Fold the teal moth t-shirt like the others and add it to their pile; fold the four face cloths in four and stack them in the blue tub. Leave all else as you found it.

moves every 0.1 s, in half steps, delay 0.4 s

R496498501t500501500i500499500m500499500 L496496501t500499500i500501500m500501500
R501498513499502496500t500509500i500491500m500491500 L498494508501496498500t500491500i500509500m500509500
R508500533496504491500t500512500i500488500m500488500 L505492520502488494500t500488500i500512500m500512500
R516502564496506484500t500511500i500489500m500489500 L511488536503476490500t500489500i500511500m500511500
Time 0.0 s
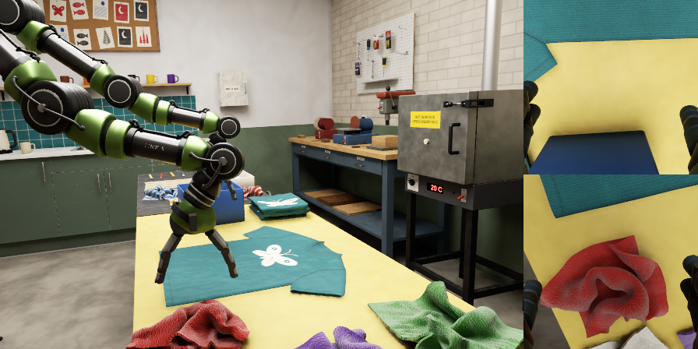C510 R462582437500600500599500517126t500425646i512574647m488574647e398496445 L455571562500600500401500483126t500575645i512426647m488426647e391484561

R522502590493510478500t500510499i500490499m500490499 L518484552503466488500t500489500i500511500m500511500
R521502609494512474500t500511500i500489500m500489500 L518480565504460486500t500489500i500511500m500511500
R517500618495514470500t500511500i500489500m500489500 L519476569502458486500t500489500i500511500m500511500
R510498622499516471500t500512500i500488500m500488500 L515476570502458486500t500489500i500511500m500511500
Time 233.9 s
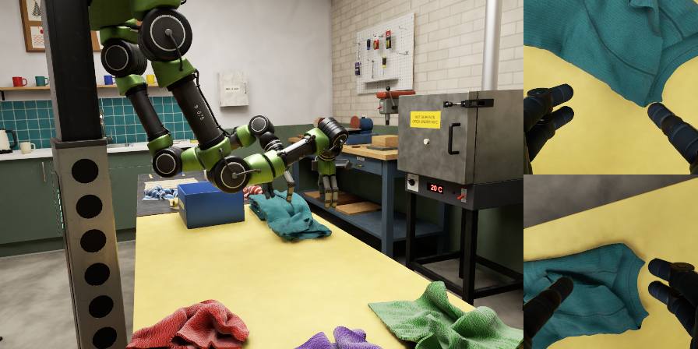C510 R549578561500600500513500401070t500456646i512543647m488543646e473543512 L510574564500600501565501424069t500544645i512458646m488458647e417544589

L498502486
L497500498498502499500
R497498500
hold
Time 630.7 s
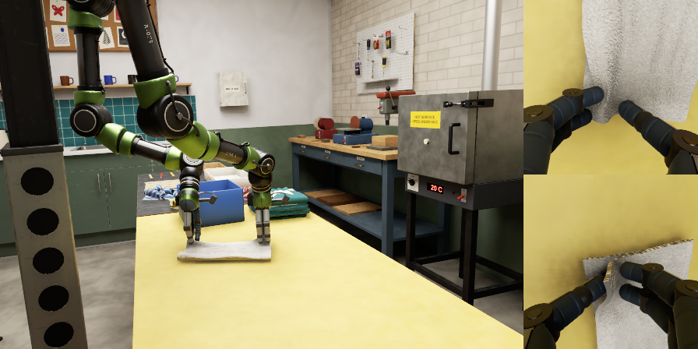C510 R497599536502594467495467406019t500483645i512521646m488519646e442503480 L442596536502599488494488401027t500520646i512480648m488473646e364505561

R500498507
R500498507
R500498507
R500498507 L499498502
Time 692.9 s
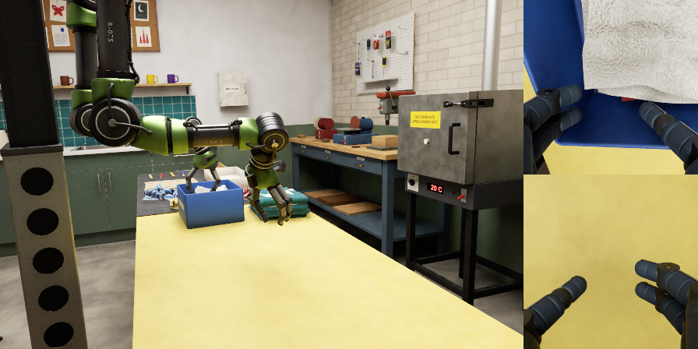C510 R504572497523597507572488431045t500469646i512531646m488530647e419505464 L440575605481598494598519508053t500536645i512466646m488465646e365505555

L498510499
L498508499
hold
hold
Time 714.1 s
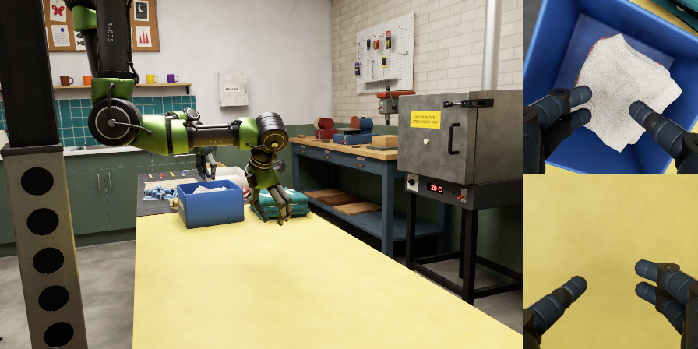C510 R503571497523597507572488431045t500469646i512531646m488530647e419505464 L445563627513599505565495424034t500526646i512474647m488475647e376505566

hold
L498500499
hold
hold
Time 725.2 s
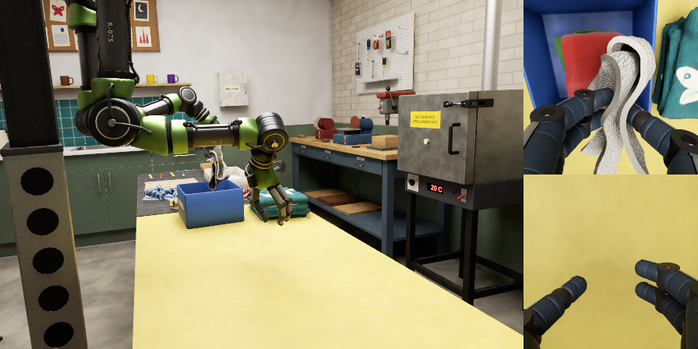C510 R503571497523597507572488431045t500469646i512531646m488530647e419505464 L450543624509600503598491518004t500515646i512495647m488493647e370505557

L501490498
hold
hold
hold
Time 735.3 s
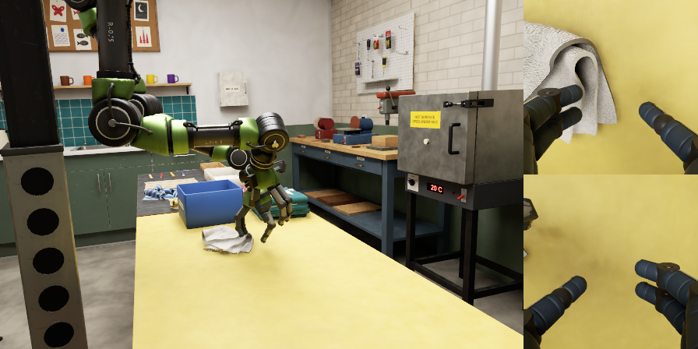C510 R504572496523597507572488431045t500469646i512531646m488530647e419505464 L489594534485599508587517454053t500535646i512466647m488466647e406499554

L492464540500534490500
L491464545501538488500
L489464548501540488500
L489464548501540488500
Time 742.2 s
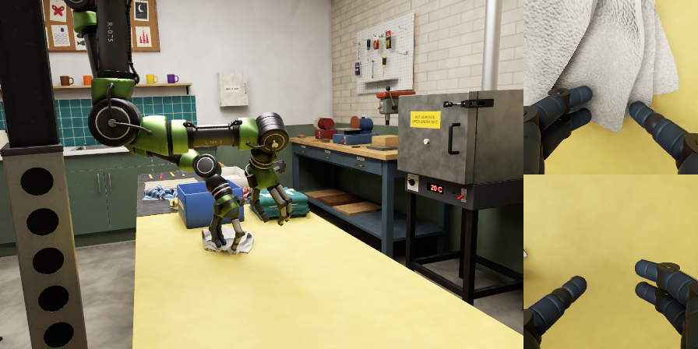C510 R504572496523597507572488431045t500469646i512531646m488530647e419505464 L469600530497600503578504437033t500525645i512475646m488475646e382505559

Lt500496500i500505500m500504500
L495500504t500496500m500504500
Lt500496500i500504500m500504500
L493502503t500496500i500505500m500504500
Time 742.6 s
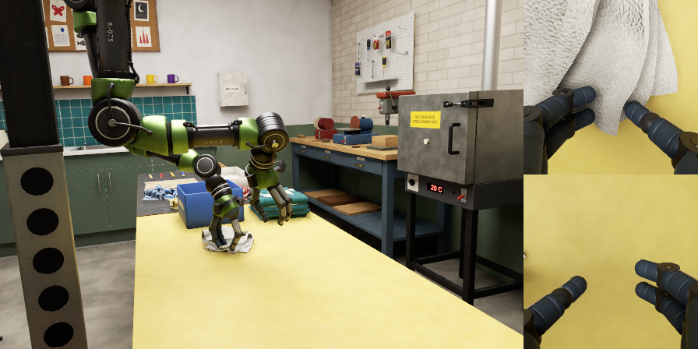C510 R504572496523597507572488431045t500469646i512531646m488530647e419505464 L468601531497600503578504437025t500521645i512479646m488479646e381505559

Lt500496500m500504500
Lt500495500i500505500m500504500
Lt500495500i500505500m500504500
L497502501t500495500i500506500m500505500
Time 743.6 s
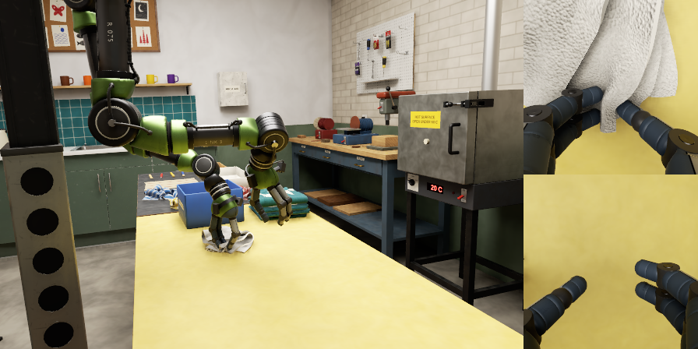C510 R503571496523597507572488431045t500469646i512531646m488530647e419505464 L467600532497600503577504437013t500515647i512485648m488486647e380505559

Lt500495497i500505498m500503498
Lt500507501i500496500m500495501
Lt500509501i500494500m500493501
Lt500509502i500494501m500493502
Lt500507501i500494501m500493501
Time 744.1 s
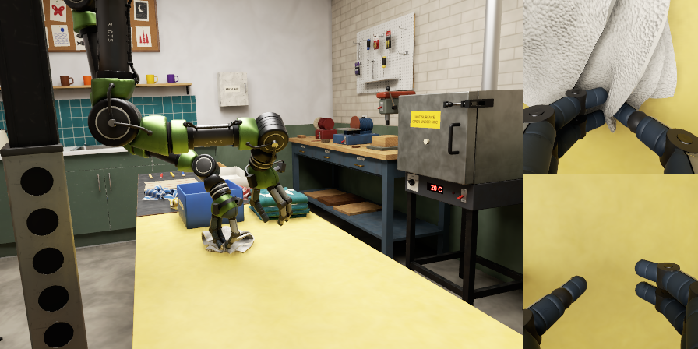C510 R504572496523597507572488431045t500469646i512531646m488530647e419505464 L467601532497600503577504437004t500509644i512489646m488489645e380505559

L497500501t500502501i500495502
L494498501i500495502m500494501
L494496501t500499500
L494494501
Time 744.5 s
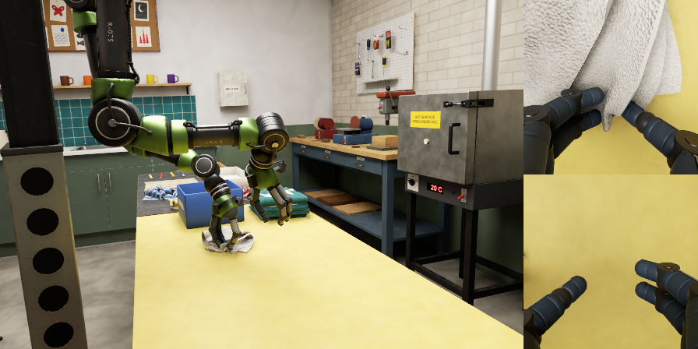C510 R504572496523597507572488431045t500469646i512531646m488530647e419505464 L468601532497600503577504437018t500519646i512484646m488485646e381505559

L496494502i500497501m500497502
L496494502t500499500m500499502
L496494502i500499500m500500501
L496492502m500501500
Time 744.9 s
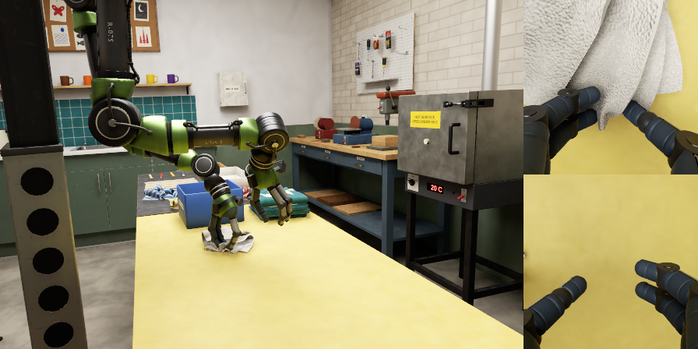C510 R504572496523597507572488431045t500469646i512531646m488530647e419505464 L467600532497600503577504437021t500520646i512482647m488481646e380505560

L497492501i500501500
L497492501i500502500m500502500
L497494501i500502499m500502499
Lm500502499
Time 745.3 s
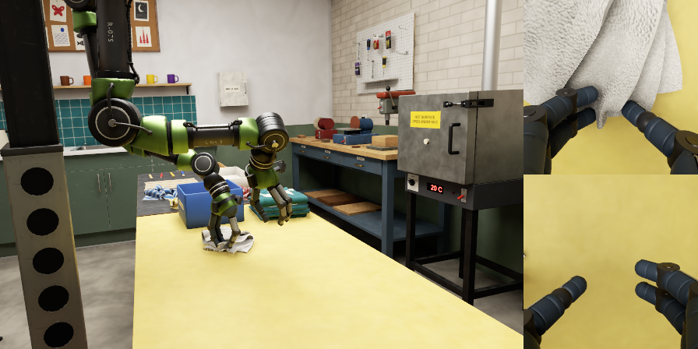C510 R504572496523597507572488431045t500469646i512531646m488530647e419505464 L467599532497600503578504437022t500519646i512480647m488480648e379505560

hold
hold
Lt500494500i500504500m500505500
L497500501
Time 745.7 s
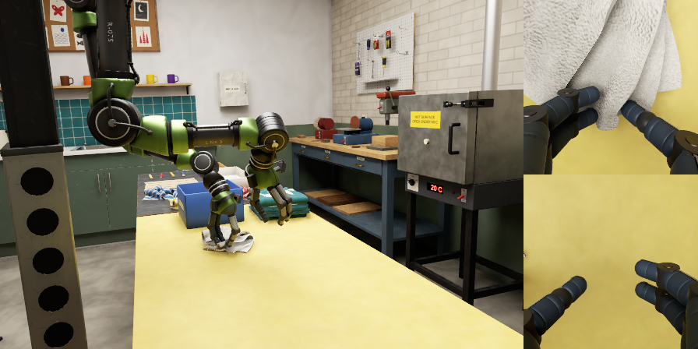C510 R504571496523597507572488431045t500469646i512531646m488530647e419505464 L467598532497600503578504437019t500519646i512482646m488482647e378505560

Lt500494500m500505500
L496502502t500494500i500504501m500506500
Lt500494499i500504500
L496502502t500494500i500505500m500506500
L497502501t500494500i500506500m500506500
L497502501t500494500i500506500m500507500
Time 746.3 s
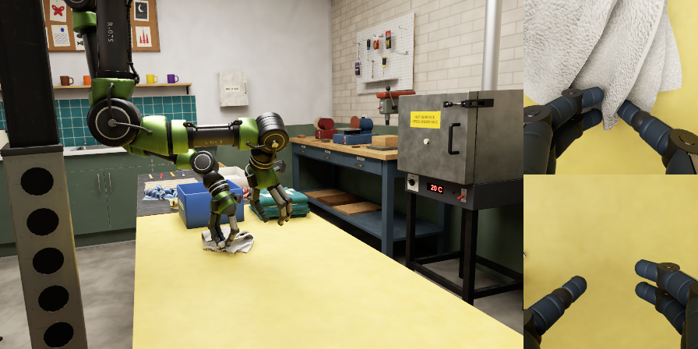C510 R504572496523597507572488431045t500469646i512531646m488530647e419505464 L467598532497600503578504437011t500514646i512485646m488486647e378505560

L497502501t500497499i500506500m500508499
Li500508499m500504498
Li500509499
Lt500494498i500504498m500506498
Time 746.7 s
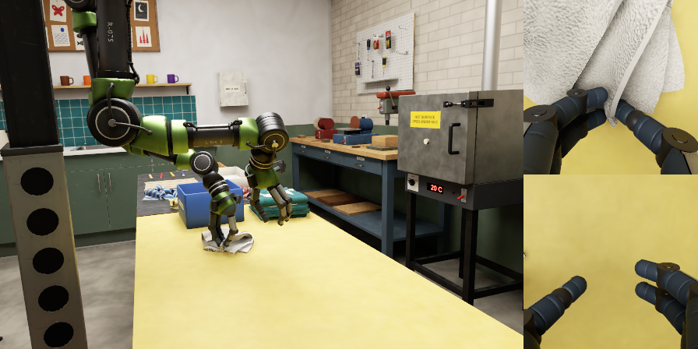C510 R504572496523597507572488431045t500469646i512531646m488530647e419505464 L466599533497600503578504437002t500509647i512489648m488490648e378505560

Lt500484493i500510495m500513495
Lt500475487i500517490m500521491
Lt500469481i500523487m500525487
Lm500525487
Lt500471482
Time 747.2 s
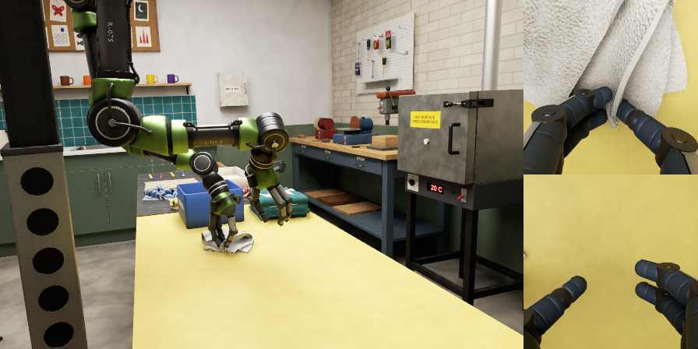C510 R504572496523597507572488431045t500469646i512531646m488530647e419505464 L466599533497600503578504437001t500510647i512492648m488491648e378505560

hold
Rt500501500m500499500
Rt500505499i500497499m500496499 L497496501
Rt500501500i500499500m500499500 L498492499
Ri500499500 L498490499
L498490499
L497492501
R498498499500502500500 L497490501
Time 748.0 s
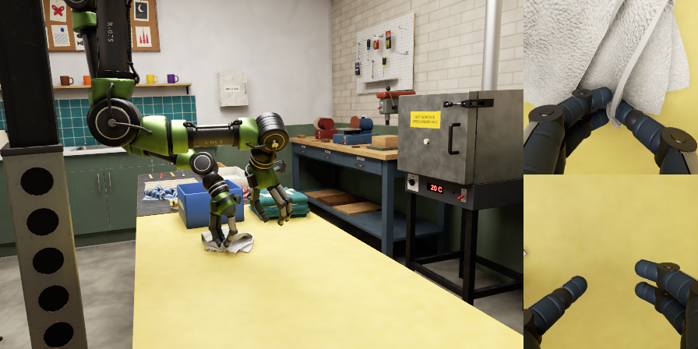C510 R504572496523597507572488431043t500470645i512530646m488529647e419505464 L466599533497600503578504437000t500509646i512492648m488493648e378505560

R505496493502508501500 L498482499499504497500
R512496486503514502500 L502470497499508497500
R518494481504522505500 L505454493499516494500
R520494478504526505500 L505442489499520494500
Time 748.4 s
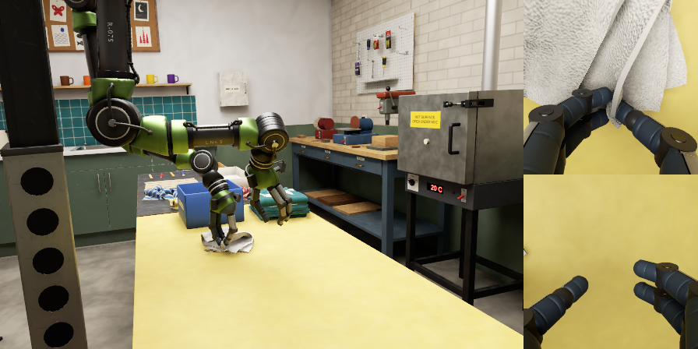C510 R504572496523597507572488431042t500470645i512529646m488529647e419505464 L466597533497600503578504437000t500508646i512492648m488493648e377505560

R519492479504526505500 L506434487499524494500
R516492480504522505500 L506432485501526496500
R515492481504520505500 L505430486501528496500
R514492483502520504500 L504430483502526494500
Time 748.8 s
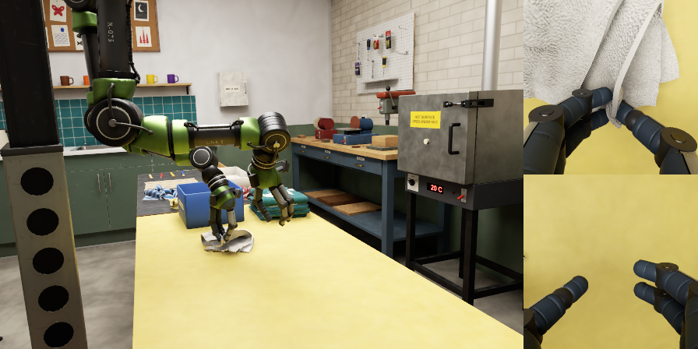C510 R506571494522597507566491425042t500470645i512529646m488529647e421505464 L467592532499600502574502433000t500508646i512492648m488493648e375505561

R514492483502520504500 L506430485502526494500
R513492485502520504500 L506430485502526494500
R513494485503518502500 L506430485502526494500
R512494486503516502500 L505432482502524494500
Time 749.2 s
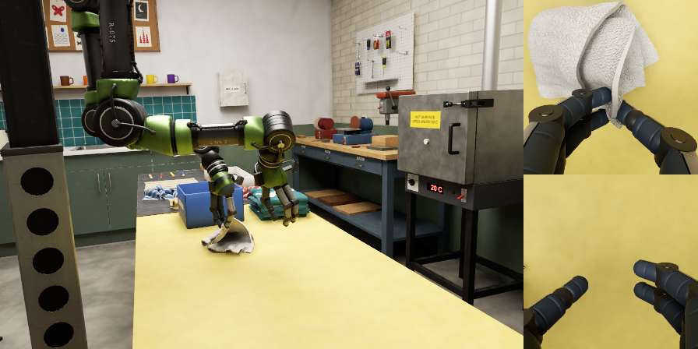C510 R509570491519598507555495417042t500470645i512529646m488529647e423505465 L468580530503600502563500422000t500508646i512493648m488493647e373505561

R511494488503516502500 L506432480503524495500
R511494488501516503500 L506432477505526496500
R511494488501516503500 L506432477505526496500
R511494488501514503500 L506432477505526496500
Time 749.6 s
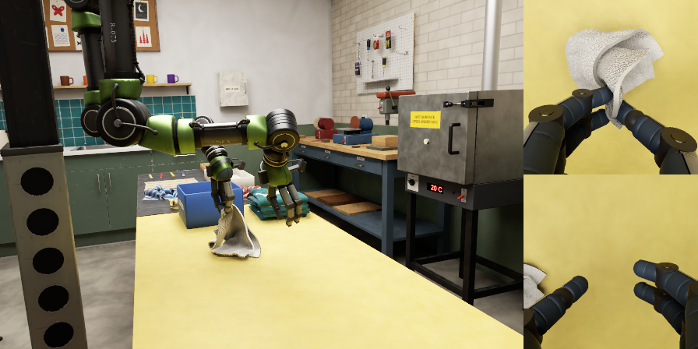C510 R511569488518598506547497412042t500470645i512529646m488529647e424505465 L469570527507600503552499414000t500508646i512493648m488493647e373505561

R511494488503514502500 L508432478503524495500
R510494490503514502500 L509432477503524495500
R510496490502516501500 L506434477503524495500
R510496490501516503500 L506432477506526495500
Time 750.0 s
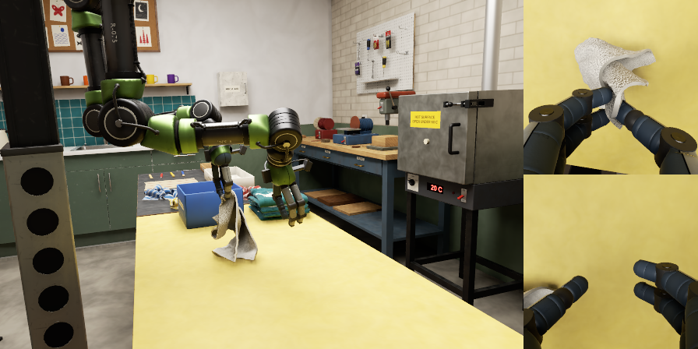C510 R514568486517598505538498408042t500470645i512529646m488529647e425505465 L471559524510599504538500408000t500508646i512493648m488493647e375505561

R510496490501516503500 L506432477506526495500
R508494488501514503500 L506432477506526495500
R507494490502512501500 L505434475505524496500
R508494491502510501500 L505434475505524496500
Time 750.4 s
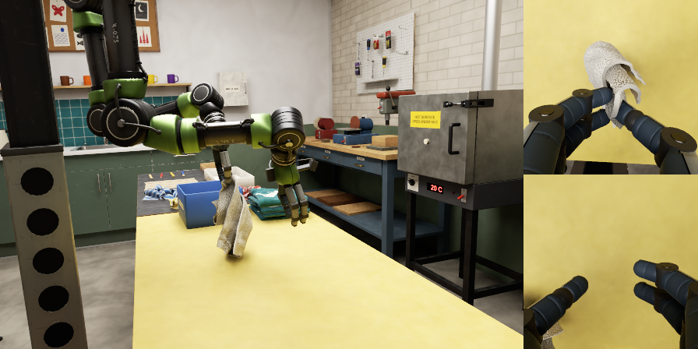C510 R516568484516599505529500404042t500470645i512529646m488529647e426505466 L473546519514599505523501403000t500508646i512493647m488493647e380505559

R507496493502510501500 L505434475506524495500
R507496493501510503500 L504434476506526495500
R505496493501510503500 L503438478508524496500
R505496493502508501500 L503446482507522497500
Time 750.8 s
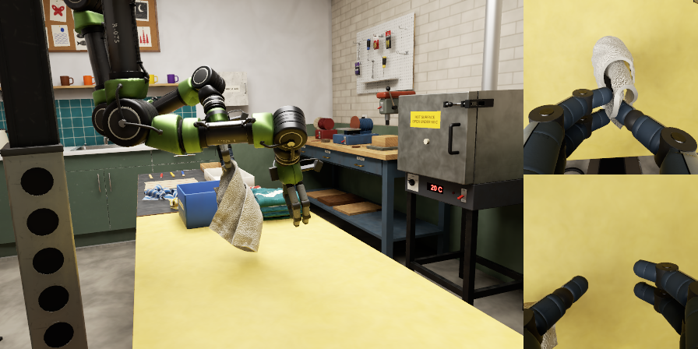C510 R518567482515599505522501402042t500470645i512529646m488529647e427505466 L474536516517598506510504401000t500508646i512493647m488494647e384505557

R503498495500506500500 L501458484505516496500
R502498497500504500500 L501468488502512497500
hold
R497498501500502500500
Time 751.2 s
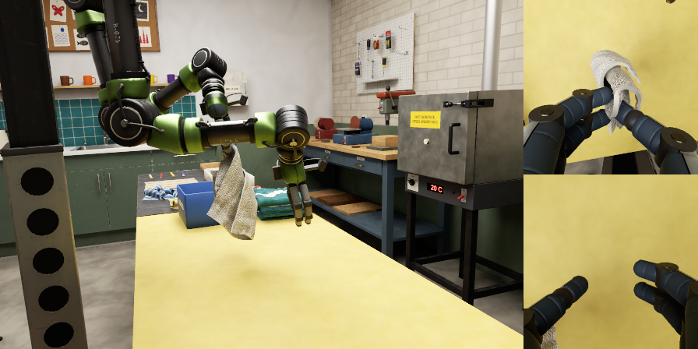C510 R519567481514599504516502401042t500470645i512529646m488529647e428505466 L475525512521597507496508400000t500508646i512493647m488494647e390504554

hold
hold
hold
hold
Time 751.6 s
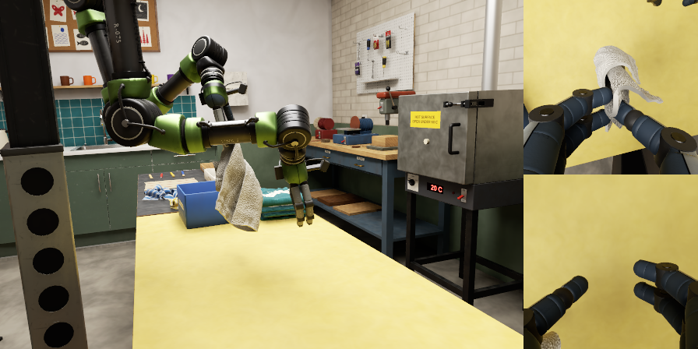C510 R520566480513599504513503401042t500470645i512529646m488529647e429505466 L476519509523597507488510401000t500508646i512493647m488494647e394503552

hold
R496496502
hold
hold
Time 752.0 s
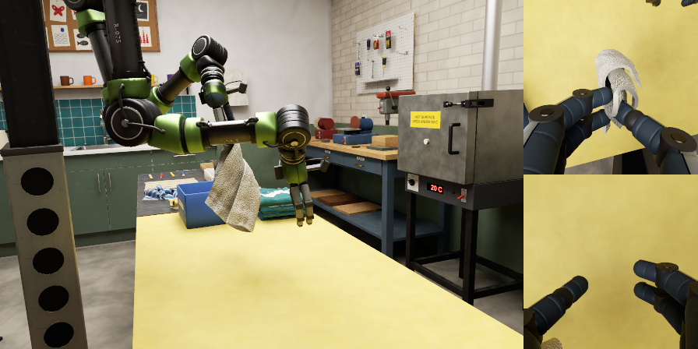C510 R520566480513599504512503401042t500470645i512529646m488529647e429505466 L476519509523597507488510401000t500508646i512493647m488494647e394503552

hold
hold
hold
hold
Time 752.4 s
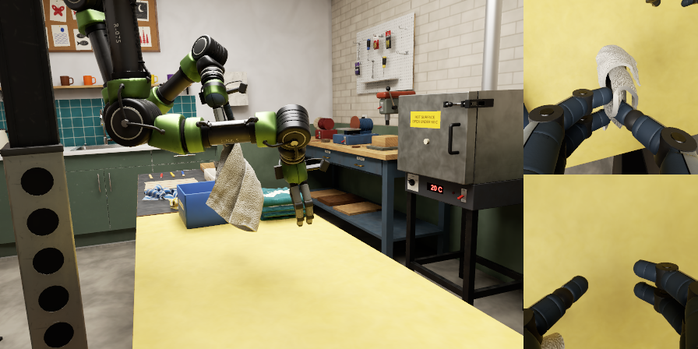C510 R520566481513599504512503401042t500470645i512529646m488529647e429505466 L476519509523597507488510401000t500508646i512493647m488494647e394503552

hold
hold
hold
hold
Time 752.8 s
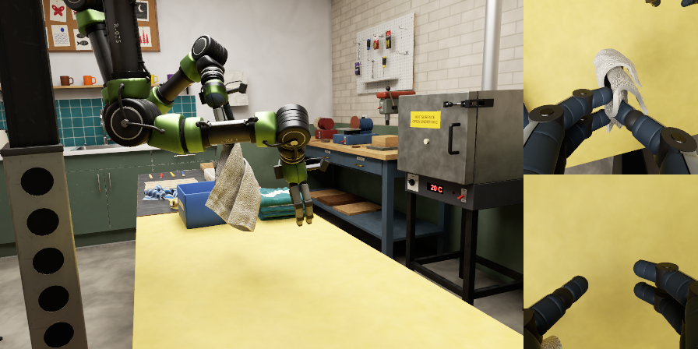C510 R520566481513599504512503401042t500470645i512529646m488529647e428505466 L476519509523597507488510401000t500508646i512493647m488494647e394503552

hold
hold
hold
hold
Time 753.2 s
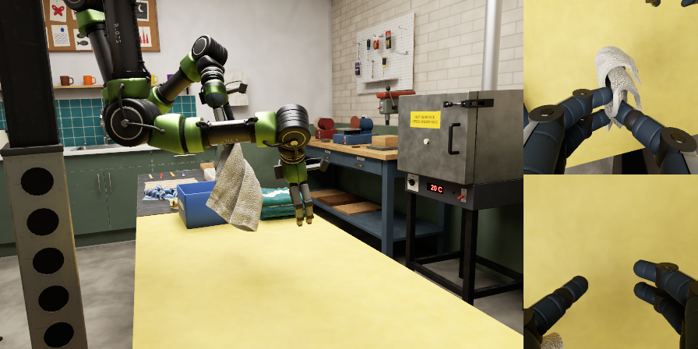C510 R520566481513599504512503401042t500470645i512529646m488529647e428505466 L476519509523597507488510401000t500508646i512493647m488494647e394503552

hold
hold
hold
hold
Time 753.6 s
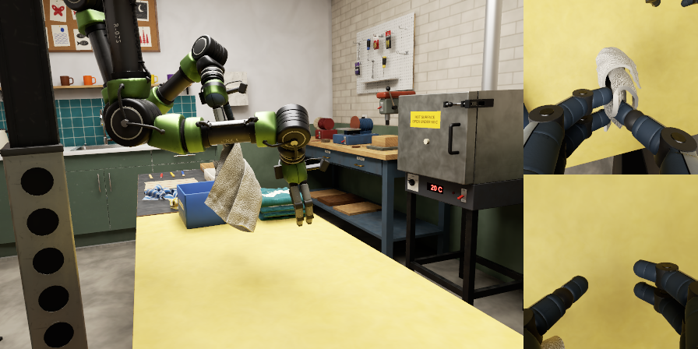C510 R520566481513599504512503401042t500470645i512529646m488529647e429505466 L476519509523597507488510401000t500508646i512493647m488494647e394503552

hold
hold
hold
hold
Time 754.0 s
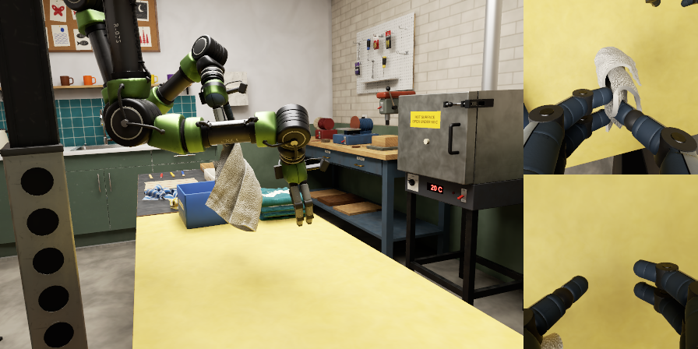C510 R520566481513599504512503401042t500470645i512529646m488529647e429505466 L476519509523597507488510401000t500508646i512493647m488494647e394503552

hold
hold
hold
hold
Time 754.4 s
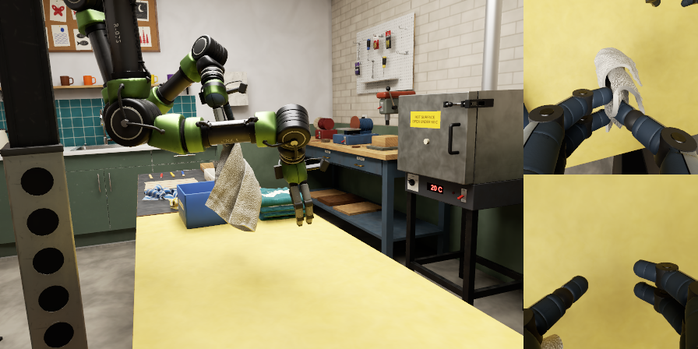C510 R520566481513599504512503401042t500470645i512529646m488529647e429505466 L476519509523597507488510401000t500508646i512493647m488494647e394503552

hold
hold
hold
hold
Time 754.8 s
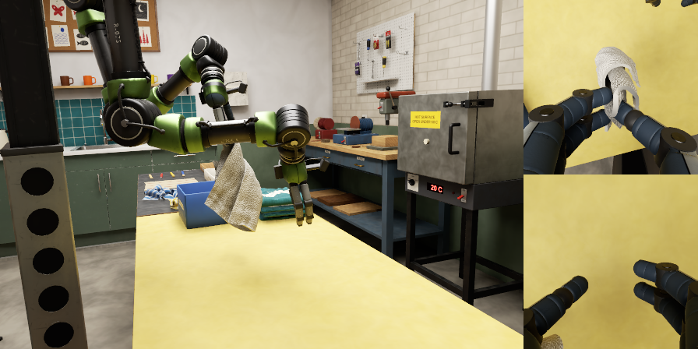C510 R520566481513599504512503401042t500470645i512529646m488529647e429505466 L476519509523597507488510401000t500508646i512493647m488494647e394503552

hold
hold
hold
hold
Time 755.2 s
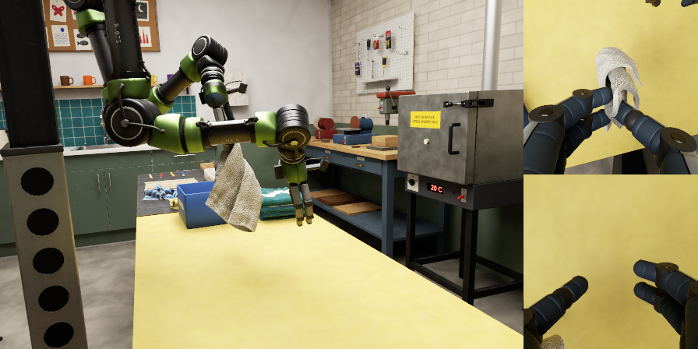C510 R520566481513599504512503401042t500470645i512529646m488529647e429505466 L476519509523597507488510401000t500508646i512493647m488494647e394503552

hold
hold
hold
R496498502503504502500t500495500i500505500m500505500 L498500506500496500500
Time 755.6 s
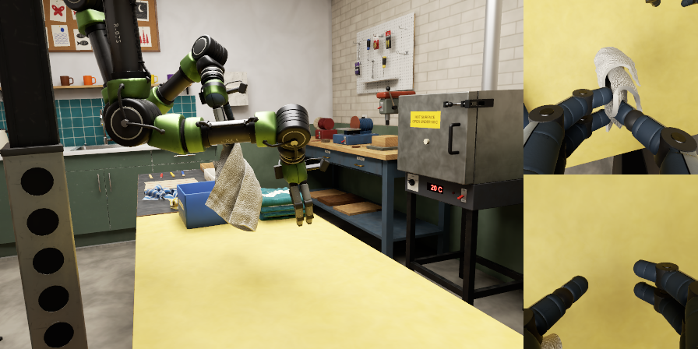C510 R520566481513599504512503401042t500470645i512529646m488529647e429505466 L476519509523597507488510401000t500508646i512493647m488494647e394503552

R494498505506510502500t500491500i500509500m500509500 L502502511497490501500
R493496510511518505500 L505504521496484499500
R490494515514522505500 L508506527494478501500
R490494515515526506500 L508506530494476501500
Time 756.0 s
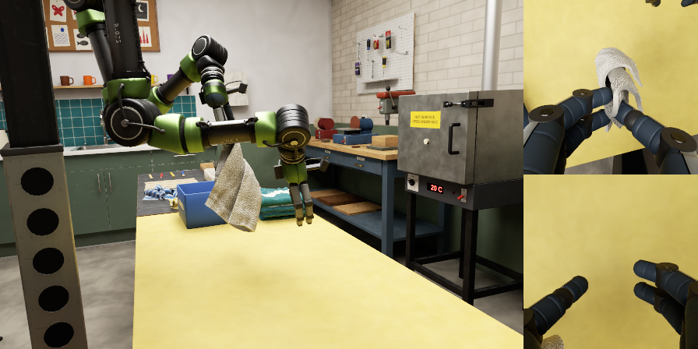C510 R520566481513599504512503401042t500470645i512529646m488529647e429505466 L476519509523597507488510401000t500508646i512493647m488494647e394503552

R489494516517526507500 L510506531493474500500
R490494515517528507500 L510508531494474498500
R489494516517528507500 L510508531494474498500
R489494516517528507500 L511508530494474498500
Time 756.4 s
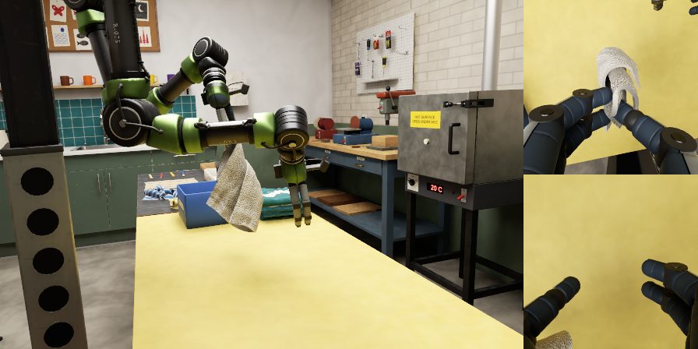C510 R519566482511599508504508400058t500462645i512537646m488537647e427505466 L477520512523597507496508400000t500508646i512493647m488494647e393503553

R487494518517526507500 L509506528493474500500
R487494518517526507500 L508508530493472500500
R485494521516526509500 L508508530494474501500
R485494521515526510500 L509508528496474499500
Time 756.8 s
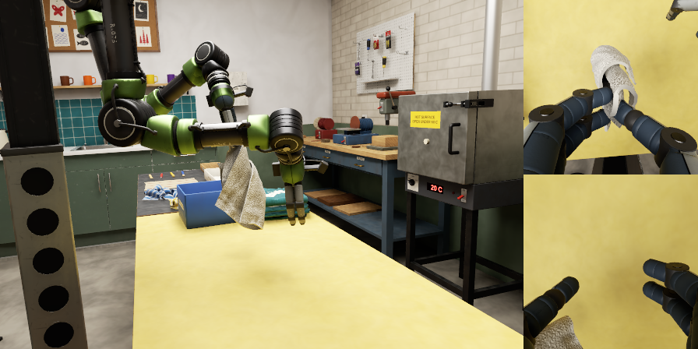C510 R518565485509598517488518402059t500461645i512538646m488538647e425505466 L480521517521597507511505401000t500508646i512493647m488494647e392503555

R486494524516526511500 L509506528496474499500
R485494526516526511500 L508506527494474498500
R483494527516526511500 L508506527494476498500
R483494527515524513500 L508508527495476497500
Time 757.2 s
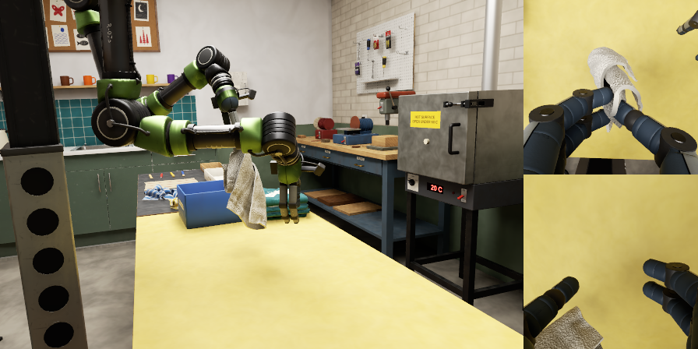C510 R516564488508597525472526408059t500461645i512538646m488538647e421505466 L482523522520598506526501404000t500508646i512493647m488494647e390504557

R483494527515524513500 L508508527497476498500
R483494527515524513500 L508508527496474499500
R483494527516526511500 L509508526496474499500
R482494529518526513500 L509508526496474499500
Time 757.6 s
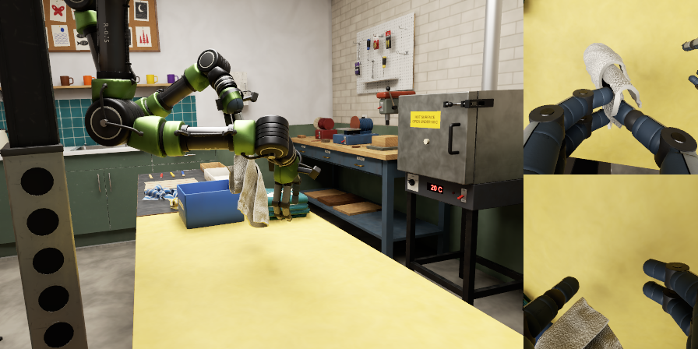C510 R514564492506594533456532416059t500461645i512538646m488538647e417505466 L484524527519598506540498409000t500508646i512493647m488494647e388504558

R481494531518526513500 L509508526494476498500
R482492534517524514500 L508506527494474498500
R481492535515522517500 L509508528496474499500
R481492535515520520500 L508508530496474499500
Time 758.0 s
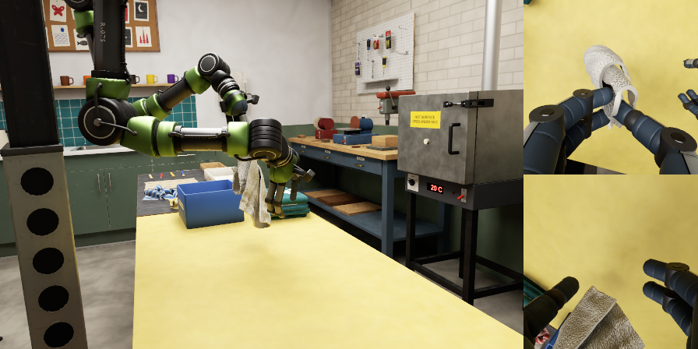C510 R511563497504591541442535427059t500461645i512538646m488538647e414504466 L485526531519598506554495416000t500508646i512494647m488494647e387504558

R481492538515520520500 L509508528496474499500
R481492538516520519500 L509508528496474499500
R480494540515520517500 L509508528496474499500
R478494538516520519500 L509508528497474498500
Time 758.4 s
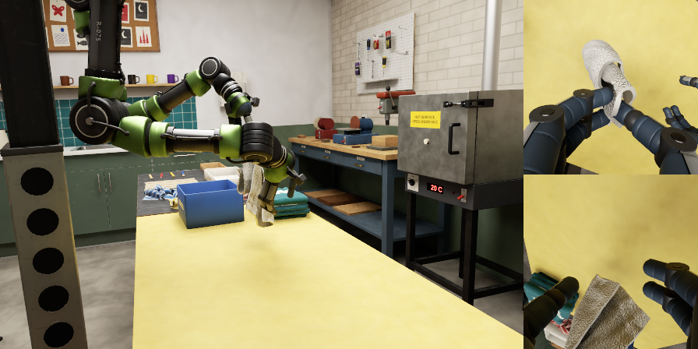C510 R508562503502587549429536440059t500461645i512538646m488538647e410503466 L487527536518598506566492425000t500508646i512494647m488494647e386504559

R478492538515520520500 L508508527497474498500
R481492535515518517500 L507506525497476498500
R483494532513516516500 L506506523496478499500
R485496526511512512500 L505504518496482499500
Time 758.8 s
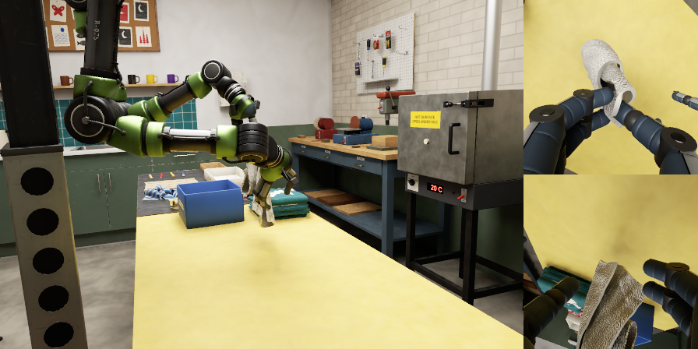C510 R505560510498582557417531453059t500461645i512538646m488538647e407503464 L490529541517598506577490437000t500508646i512494647m488494647e386505560

R489496519508510510500 L503504514497488501500
L502500508498494499500
hold
hold
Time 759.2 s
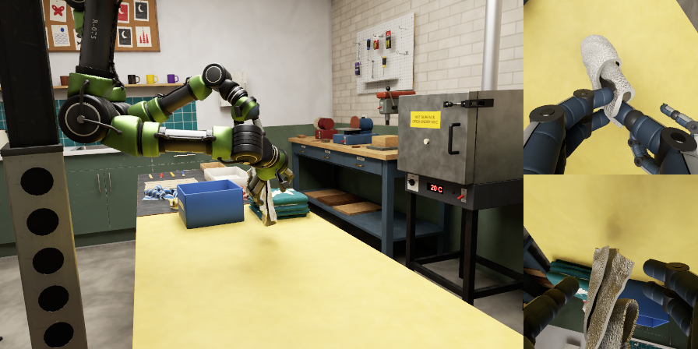C510 R502559516497577564411526463059t500461645i512538646m488538647e405502462 L491530545517598506584488448000t500508646i512494647m488493647e385505560

R497498501
hold
hold
hold
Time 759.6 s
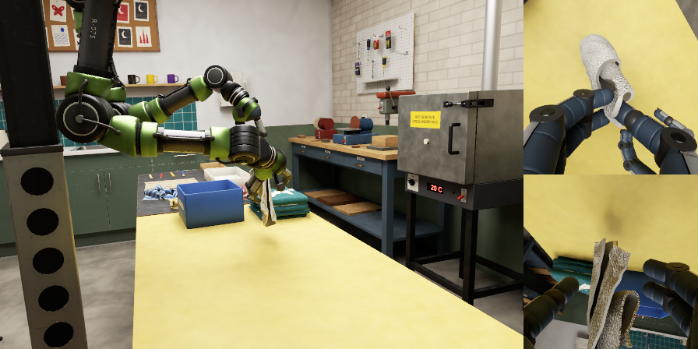C510 R501559518496575566408523468059t500461645i512538646m488538647e404502461 L492531547517598505587488453000t500508646i512494647m488493647e385505560

hold
hold
hold
hold
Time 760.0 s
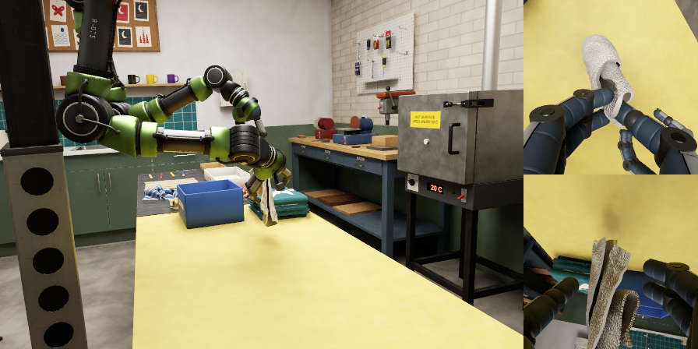C510 R501559519496575566408523468059t500461645i512538646m488538647e404502461 L492531547517598505587488453000t500508646i512494647m488493647e385505560

hold
hold
hold
hold
